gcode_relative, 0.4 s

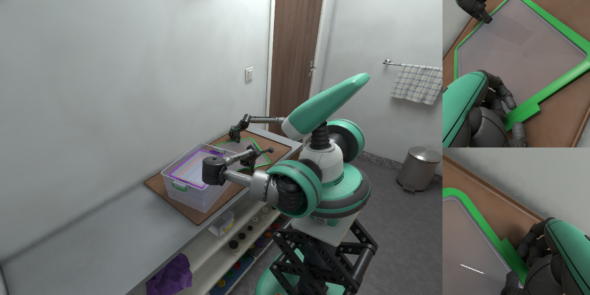R 742 -272 1, -1 0 -100, 99 -14 -1, 12, tips 18 26 106, 18 64 107, 6 44 71, -10 40 63, -21 39 57. L 467 -94 1, -1 -1 -100, -84 54 0, 9, tips 17 -29 106, 18 -64 107, 7 -44 73, -10 -41 65, -21 -39 58. Base. Camera -220 787 866, 61 -59 -54, -72 -69 -6

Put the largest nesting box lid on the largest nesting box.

T1 G91 G1 X0.4 Y-0.2 Z2.5 A0.0 B0.0 C0.0 S0.0
T1 M100 (thumb) -0.4 2.1 0.2
T1 M100 (index) -0.1 -2.1 -0.1
T1 M100 (middle) 0.0 0.1 -4.0
T1 M100 (ring) 0.2 -0.2 -3.8
T1 M100 (little) 0.0 0.1 -3.6
T2 G91 G1 X-0.6 Y0.3 Z2.7 A0.0 B0.0 C0.0 S0.0
T2 M100 (thumb) 1.0 -1.5 -0.2
T2 M100 (index) 1.0 1.4 -0.6
T2 M100 (middle) 0.0 -0.1 -2.5
T2 M100 (ring) 0.1 0.1 -2.3
T2 M100 (little) 0.4 -0.1 -2.3
